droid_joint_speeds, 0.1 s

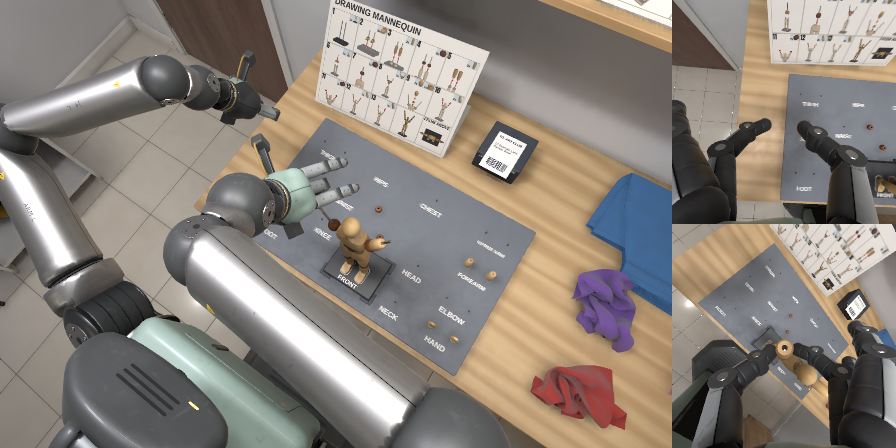R joints 154 6 -97 107 -69 33 -127, 425 77 415, 46 9 -89, 73 -60 32, 15, tips 0 -17 144, 23 78 145, 0 16 146, -23 78 145. L joints 138 59 -124 112 -69 2 -129, 594 340 264, 50 -1 -87, -1 -100 0, 29, tips 0 25 145, 23 -102 129, 0 -22 146, -23 -102 129. Torso joints 648. Base. Camera 258 -161 1049, 22 25 -94, 55 -83 -9

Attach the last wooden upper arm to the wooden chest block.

[-0.21, 0.13, -0.03, 0.42, 0.09, -0.33, 0.24, 1.00, 0.000, 0.000, 0.000, 0.000, 0.000, 0.000, 0.000, 0.000, 0.000, 0.000, 0.000, 0.000, 0.00, 0.01, 0.00, 0.00, 0.00, 0.00, -0.01, 0.77, 0.000, 0.000, 0.000, 0.000, 0.000, 0.000, 0.000, 0.000, 0.000, 0.000, 0.000, 0.000, 0.000, 0.000, 0.000, 0.00]
